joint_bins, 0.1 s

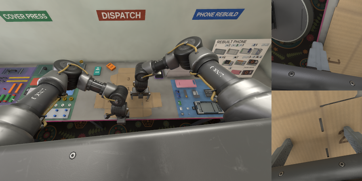R joints 77 4 -124 84 -54 -10 -4, 459 -73 15, 1 0 -100, -8 -100 0, 109. L joints 68 3 -120 106 -66 -29 98, 309 59 12, -1 0 -100, 100 -8 -1, 0. Torso joints 854. Base. Head -6 60. Camera 110 -7 734, 50 -5 -87, -10 -100 0

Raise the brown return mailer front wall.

126 130 133 128 124 126 124 255 129 128 129 128 127 129 128 0 127 128 128 128 128 128
